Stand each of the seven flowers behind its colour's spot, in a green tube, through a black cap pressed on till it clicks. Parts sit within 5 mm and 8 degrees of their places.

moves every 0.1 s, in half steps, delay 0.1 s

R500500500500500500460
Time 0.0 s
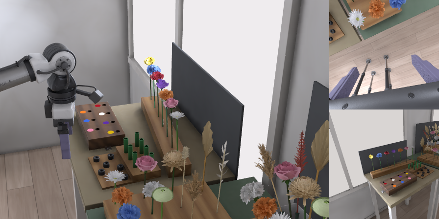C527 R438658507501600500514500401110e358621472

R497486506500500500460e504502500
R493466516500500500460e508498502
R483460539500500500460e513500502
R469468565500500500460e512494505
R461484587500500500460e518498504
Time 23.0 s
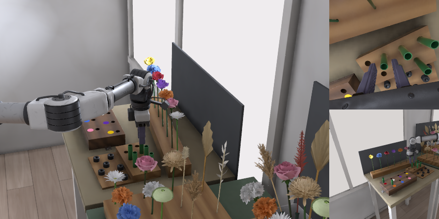C527 R480714608501600500515500401032e432648531

R499526498500500500495
R500510500500500500495
hold
R500500500500500500495
R500498500500500500495
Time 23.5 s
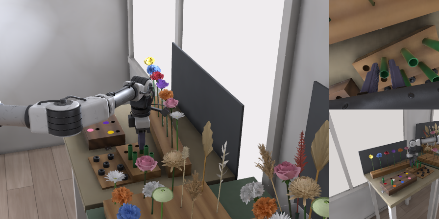C527 R480719608500600500515500401022e432652532

R500498500
R500500500500500500495
hold
R500500500500500500495
hold
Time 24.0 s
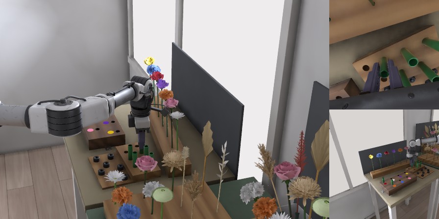C527 R480719607500600500515500401015e432652532

R500500500500500500495
R500500500
R500500500500500500495
hold
R500496500
R500476500
R499452503
R492442514e499464510
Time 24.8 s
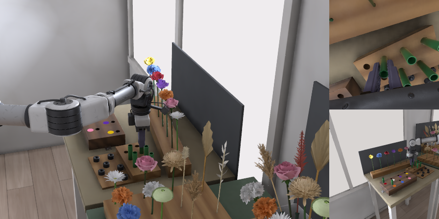C527 R480717608500600500515500401015e432651532

R484446529
R470458558
R456472581
R447484598e510488568
R446490601e508490573
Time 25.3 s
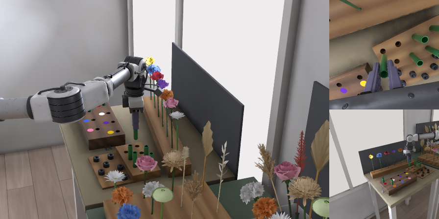C527 R473705621500600500515500401015e433645538

R445494603e506494577
R444498602e503500580
R446498601e499500581
R446498601e494500585
R447498602e490502590
